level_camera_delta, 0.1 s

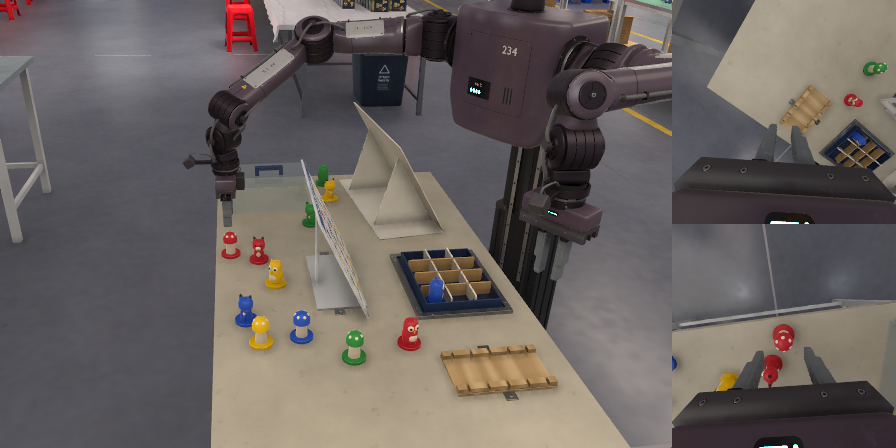R -253 727 1445, 0 100 0, -11 0 99, 56. L 358 527 888, 0 100 1, -67 0 74, 20. Base. Camera 840, 1 46 89, 100 -3 0

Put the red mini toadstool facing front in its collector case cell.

R501524500499500500500 L500500500 B500500500
